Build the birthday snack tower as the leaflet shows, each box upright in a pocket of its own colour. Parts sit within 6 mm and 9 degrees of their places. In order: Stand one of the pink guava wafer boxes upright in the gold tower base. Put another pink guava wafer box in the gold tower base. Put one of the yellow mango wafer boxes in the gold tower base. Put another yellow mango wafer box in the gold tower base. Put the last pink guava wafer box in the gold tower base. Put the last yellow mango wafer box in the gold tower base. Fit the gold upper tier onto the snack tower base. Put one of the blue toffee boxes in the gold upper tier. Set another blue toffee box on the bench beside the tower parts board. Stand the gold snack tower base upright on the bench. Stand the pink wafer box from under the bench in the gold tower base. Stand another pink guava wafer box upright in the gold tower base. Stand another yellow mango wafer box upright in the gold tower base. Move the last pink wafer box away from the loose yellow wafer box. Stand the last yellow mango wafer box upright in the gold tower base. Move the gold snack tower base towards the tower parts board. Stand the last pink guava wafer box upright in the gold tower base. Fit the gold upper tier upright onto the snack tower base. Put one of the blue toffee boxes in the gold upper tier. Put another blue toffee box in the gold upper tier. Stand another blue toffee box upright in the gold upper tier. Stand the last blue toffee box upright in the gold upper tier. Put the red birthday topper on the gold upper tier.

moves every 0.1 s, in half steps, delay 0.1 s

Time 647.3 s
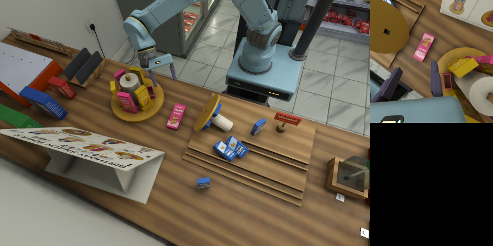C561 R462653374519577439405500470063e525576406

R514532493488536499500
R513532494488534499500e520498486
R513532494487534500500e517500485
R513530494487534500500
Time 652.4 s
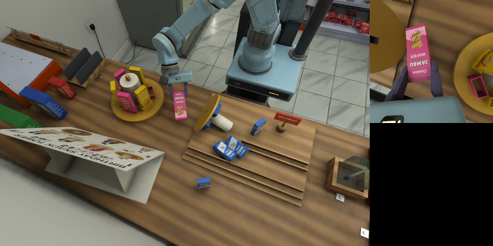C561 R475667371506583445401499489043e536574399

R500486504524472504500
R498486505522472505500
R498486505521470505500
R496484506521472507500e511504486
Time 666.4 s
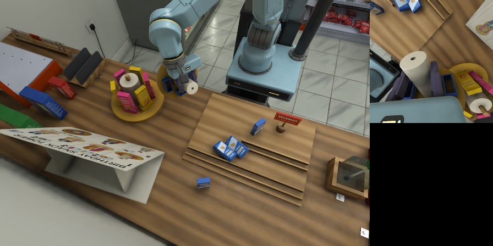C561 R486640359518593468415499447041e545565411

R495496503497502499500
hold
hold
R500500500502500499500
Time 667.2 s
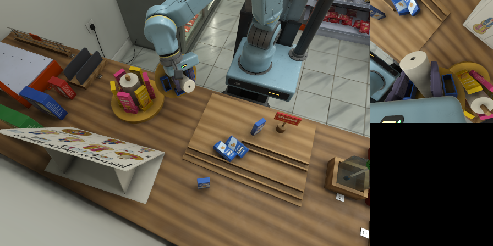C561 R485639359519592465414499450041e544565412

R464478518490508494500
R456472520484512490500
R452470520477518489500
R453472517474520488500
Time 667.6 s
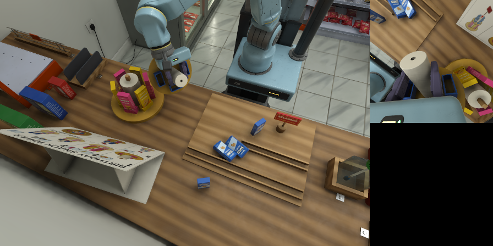C561 R478635363521588458411500455041e540566413

R454470516472522489500
R454470516471522490500
R455470518471520490500
R453472517469520491500
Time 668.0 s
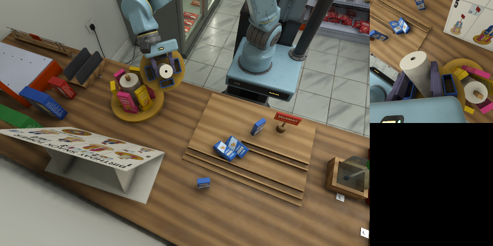C561 R468629366519575437405499470041e534567416

R453474517470520495500
R451472518470522495500
R449472519469522495500
R449476519467522496500
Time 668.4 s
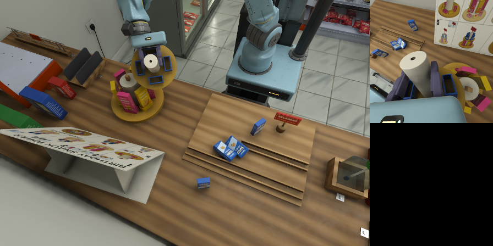C561 R457623370512558420401500485041e529568420

R450478520468520498500
R448480521469520500500
R445484520469520500500
R445490520469520500500
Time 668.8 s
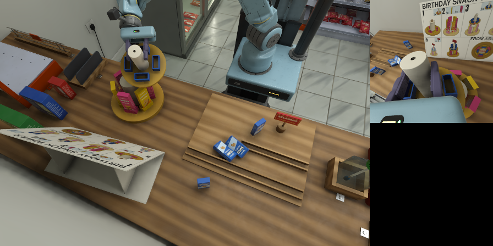C561 R446618374498537407400499501041e523571422

R444496523468520503500
R447506524469520504500
R453520521473518504500
R461532520479512504500
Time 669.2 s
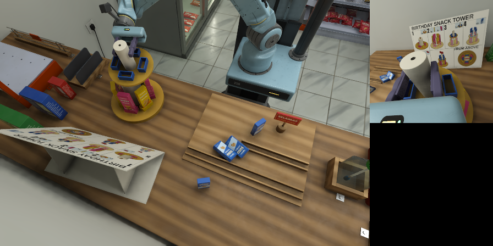C561 R434617379484514402401500516041e516575424

R475536512487506502500
R489534505
R498522501500502500500
R500512500
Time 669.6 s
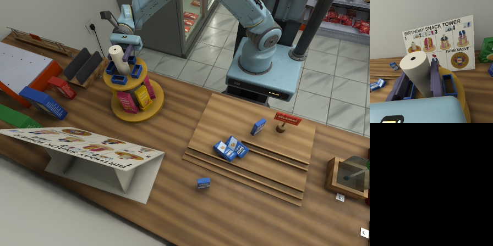C561 R428624382478503403402500522041e508580424

hold
hold
hold
R500502500
R498506501499498498500
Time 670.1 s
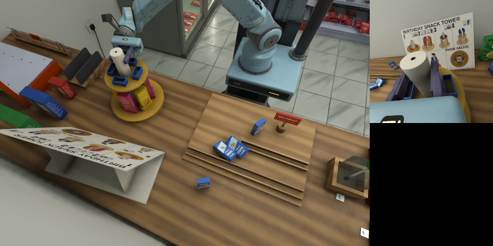C561 R428626382477504403403500523041e508580424

R498506501
R500504500
R502504499
R500506500
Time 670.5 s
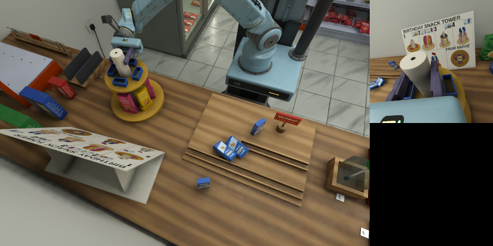C561 R427627382478504402402501522041e507581424

R500508500
R501506502
hold
R500502500
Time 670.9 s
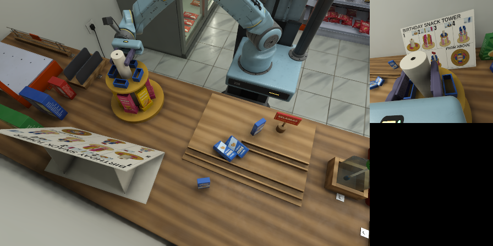C561 R427629382478504403402501522041e506582424

hold
hold
hold
R500506500
R500512500
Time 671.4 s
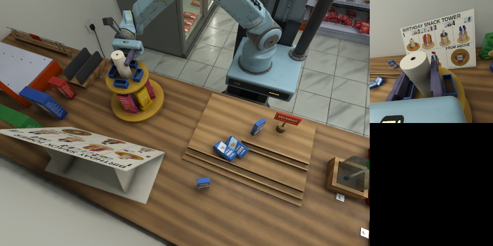C561 R427629382478504403402501522041e506582424

R500516500
R501516502
R501514502
R500510500
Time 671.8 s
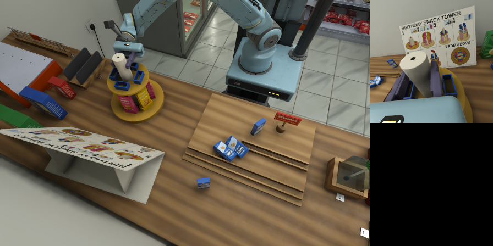C561 R427632382478504403402501522041e505583424

R500506500
hold
hold
R500502500500500500510
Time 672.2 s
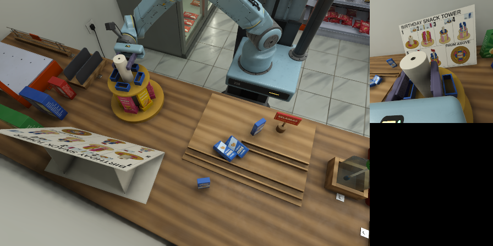C561 R428634382478503402402500522041e504584424

R502500499
hold
hold
R500498500
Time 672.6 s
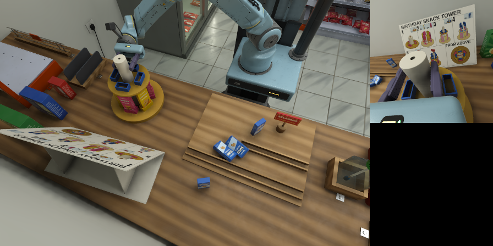C561 R428634382478503403402500522052e504583424

hold
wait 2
R502496513
R503492530
R506484548
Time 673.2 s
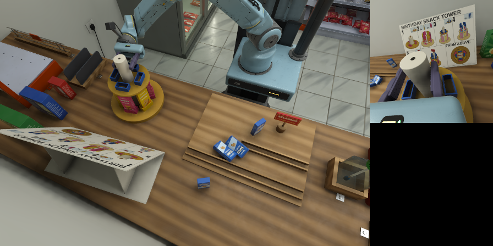C561 R428633383478503402402500522052e504583424

R510478555
R517478547
R522484531
R539500507502500499500
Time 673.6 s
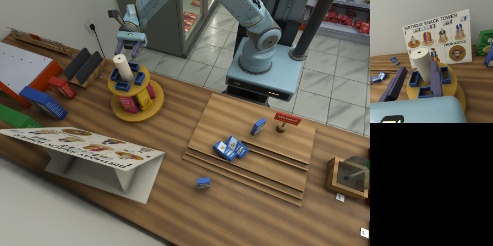C561 R430629393478503403403500522052e507580430

R557518489506502499482
R572530469513508498500
R574536456518512496500
R571538449523514493500
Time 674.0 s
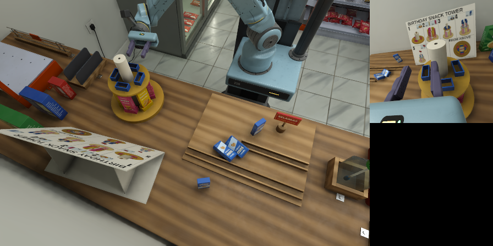C561 R441632392475508404403500525037e515574429

R565538446527516491500
R558538438528518488500
R553536436528518488500
R546532435528516488500
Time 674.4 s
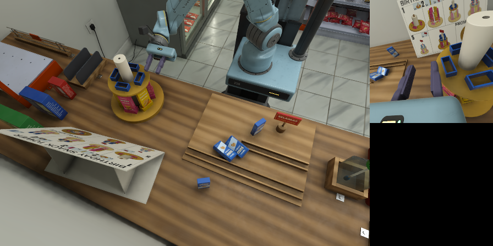C561 R456640379465527410407500537034e530567423

R543530434527516487500
R541528430527518487500
R539526429525520488500
R533524428524522486500
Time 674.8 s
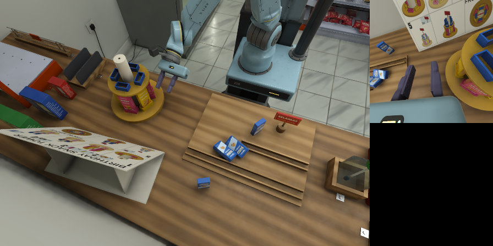C561 R465647365458547423412500548034e542564417

R532524429522522485500
R532522426520524486500
R530518429518524487500
R524514441514522488500
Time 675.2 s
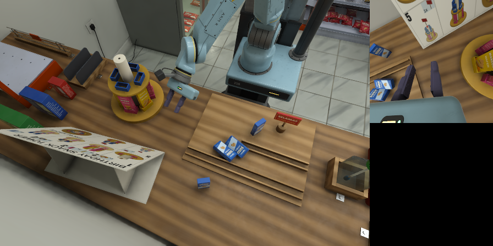C561 R473652349452563439422501562034e549565410

R521510452511520490500
R519508457510518493500
R520508450509522491500e474512488
R527510437508528489500e476518474
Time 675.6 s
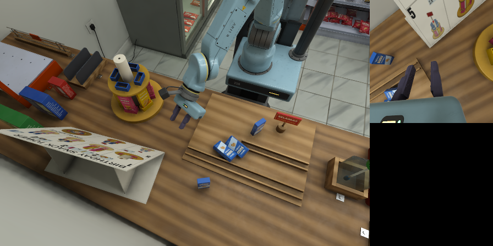C561 R477655337449572453432500574034e548566406

R534510429507532492500e492524453
R540512427504534496500e511530437
R541510430501534497500e524532432
R542508432500534500500
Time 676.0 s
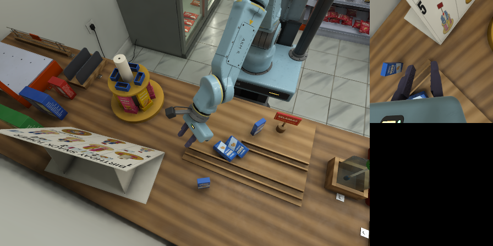C561 R484657322445577469451500587034e546571397

R548508431499534503500
R549508433500532504500
R557508434500528504500
R561508438500522504500
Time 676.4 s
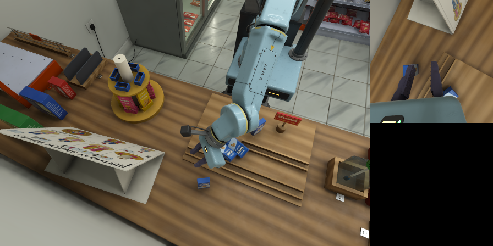C561 R494659307438577484475500597034e553580382

R554506451500514504500
R542506463499508503500e510524475
R528504480e496512488
R514502488
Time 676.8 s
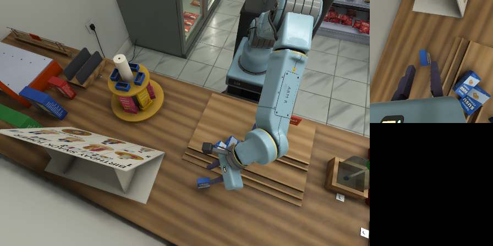C561 R506660296435575491487500599034e559587372

R506500495
hold
hold
R495508498
